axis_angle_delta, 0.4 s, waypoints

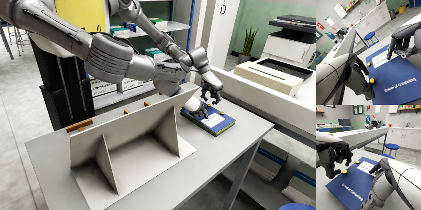R 566 208 38, -1 53 -85, 100 -3 -3, 71, tips 9 -9 133, 17 108 135, 7 47 81, -11 43 72. L 592 311 53, 4 -1 -100, -99 13 -4, 13, tips 16 -30 122, 18 -71 124, 6 -47 80, -11 -43 71. Base. Camera 832 -529 565, -46 70 -55, 82 57 4

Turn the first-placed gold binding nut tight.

right position: -0.2 0.0 -1.2; rotation: -0.50 0.34 0.79 0.5; gripper: 5.6; thumb: 0.0 0.3 0.1; index: -0.3 -1.1 0.2; middle: 0.0 0.0 0.0; ring: 0.1 0.0 0.0
left position: 0.2 0.0 -0.7; rotation: 0.04 0.79 -0.61 0.1; gripper: 1.3; thumb: 0.0 0.0 0.0; index: 0.0 0.0 0.0; middle: 0.0 0.0 0.0; ring: 0.0 0.0 -0.1
base: 0.0 0.0 0.0
